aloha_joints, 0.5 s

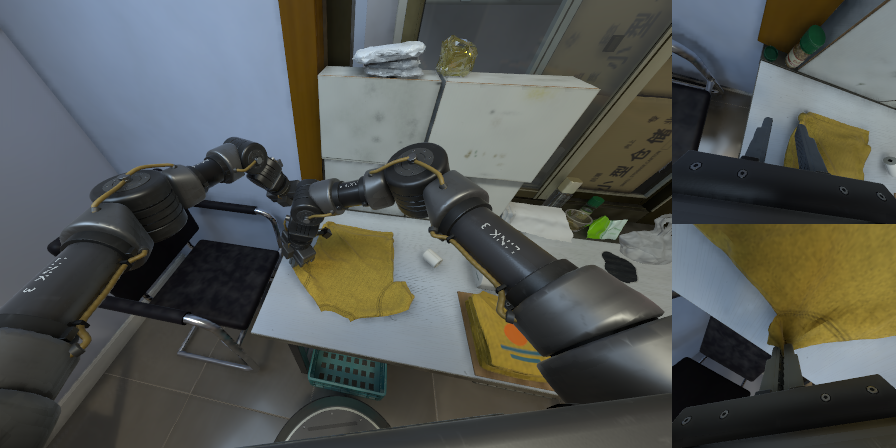R joints 90 -8 -118 71 -47 5 48, 558 88 50, 10 26 -96, -81 -53 -23, 3. L joints 84 9 -90 49 -55 0 -65, 747 62 133, 36 -36 -86, -28 -92 27, 32. Torso joints 701. Base. Camera 131 -7 648, 70 -7 -71, -9 -100 0
[1.472, 0.155, -1.569, 0.847, -0.967, -0.008, -1.130, 0.29, 1.574, -0.134, -2.064, 1.237, -0.822, 0.094, 0.843, 0.03, 0.701, 0.000, 0.000, 0.000]

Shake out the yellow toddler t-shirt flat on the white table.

[1.453, 0.065, -1.626, 0.859, -0.939, -0.153, -1.100, 0.29, 1.593, -0.089, -2.065, 1.397, -0.756, -0.030, 0.777, 0.01, 0.701, 0.000, 0.000, 0.000]
